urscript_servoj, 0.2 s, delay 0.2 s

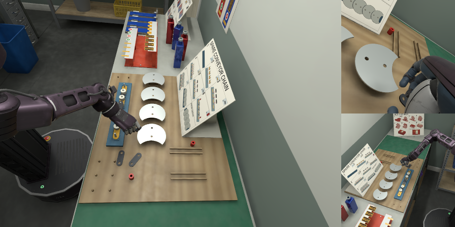R joints 94 58 -122 104 42 -63 107, 523 -315 916, 4 3 -100, 77 -63 1, 20, tips 13 17 90, 14 62 91, 5 36 62, -8 33 55, -18 33 50. Torso joints 710. Base. Camera 500 -714 1527, 27 56 -78, 95 -31 11
servoj([1.6434, 1.0144, -2.1345, 1.8109, 0.7334, -1.1062, 1.8664])
rq_move(192)
set_thumb([0.013, 0.017, 0.090])
set_index([0.014, 0.062, 0.091])
set_middle([0.005, 0.036, 0.062])
set_ring([-0.008, 0.033, 0.055])
set_little([-0.018, 0.033, 0.050])
set_torso([0.710])
set_base([0.000, 0.000, 0.0000])

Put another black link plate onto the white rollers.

servoj([1.5819, 1.0659, -2.1048, 1.5952, 0.7969, -1.0229, 1.8150])
set_thumb([0.013, 0.017, 0.091])
set_index([0.013, 0.062, 0.092])
set_ring([-0.009, 0.033, 0.055])
